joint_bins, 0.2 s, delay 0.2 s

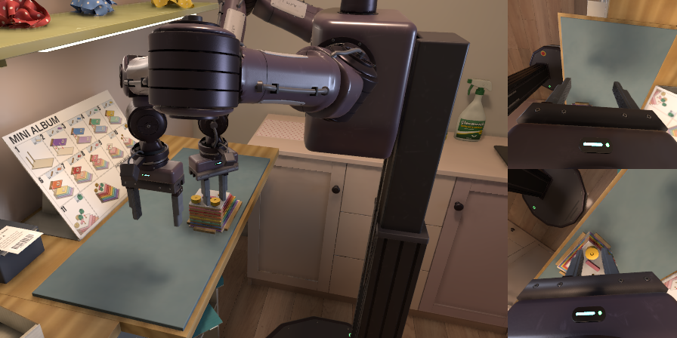R joints 115 -10 -123 104 -48 15 -114, 344 79 108, 0 0 -100, 69 73 0, 33. L joints 118 61 -124 121 -76 7 56, 402 270 167, 0 0 -100, 100 -2 0, 80. Torso joints 794. Base. Camera 68 868 615, 20 -87 -46, -97 -23 2

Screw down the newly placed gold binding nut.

134 125 124 129 136 131 87 47 128 128 128 128 128 128 128 185 128 128 128 128
